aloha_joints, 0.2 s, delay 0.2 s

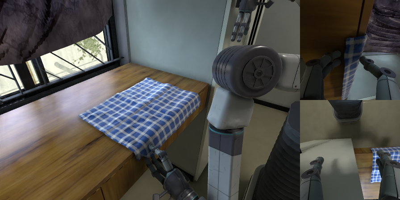R joints 145 20 -86 103 128 -97 -3, 490 22 1088, 0 0 -100, 0 100 0, 126, tips 0 -75 146, 12 74 147, -12 74 147. L joints -55 142 -27 106 124 116 -173, 555 570 804, 94 -25 21, -20 6 98, 45, tips 0 32 145, 12 -30 147, -12 -31 146. Torso joints 118. Camera 310 869 1250, 54 -66 -53, -78 -62 -2
[-0.959, 2.479, -0.464, 1.844, 2.168, 2.028, -3.011, 0.36, 0.000, 0.032, 0.145, 0.012, -0.030, 0.147, -0.012, -0.031, 0.146, 2.524, 0.340, -1.500, 1.794, 2.227, -1.697, -0.052, 1.00, 0.000, -0.075, 0.146, 0.012, 0.074, 0.147, -0.012, 0.074, 0.147, 0.118]

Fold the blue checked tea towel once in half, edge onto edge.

[-0.871, 2.462, -0.508, 1.874, 2.128, 1.992, -3.004, 0.36, 0.000, 0.032, 0.145, 0.012, -0.030, 0.147, -0.012, -0.031, 0.146, 2.523, 0.339, -1.500, 1.793, 2.226, -1.697, -0.052, 1.00, 0.000, -0.075, 0.146, 0.012, 0.074, 0.147, -0.012, 0.074, 0.147, 0.117]
